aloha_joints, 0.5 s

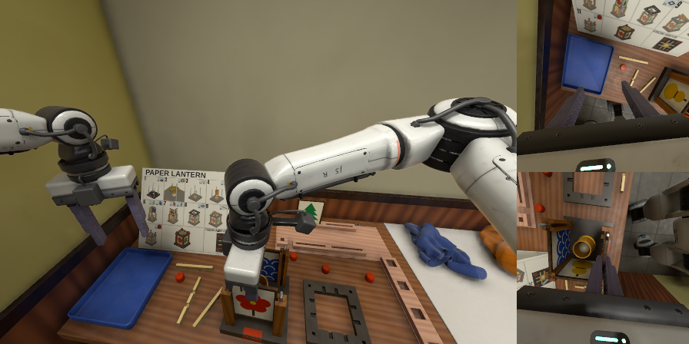R joints 108 26 -104 116 -77 79 23, 361 -69 973, -1 -1 -100, -90 44 0, 5. L joints 119 29 -123 78 -61 79 -140, 540 200 1027, 0 0 -100, 0 -100 0, 80. Torso joints 380. Base. Camera 157 -24 1374, 83 -23 -50, -27 -96 0
[2.076, 0.500, -2.140, 1.364, -1.069, 1.387, -2.452, 0.62, 1.883, 0.457, -1.809, 2.020, -1.351, 1.373, 0.396, 0.04, 0.380, 0.000, 0.000, 0.000]

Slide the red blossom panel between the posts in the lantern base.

[2.075, 0.500, -2.140, 1.363, -1.069, 1.387, -2.452, 0.62, 1.821, 0.449, -1.858, 2.028, -1.438, 1.320, 0.419, 0.04, 0.380, 0.000, 0.000, 0.000]
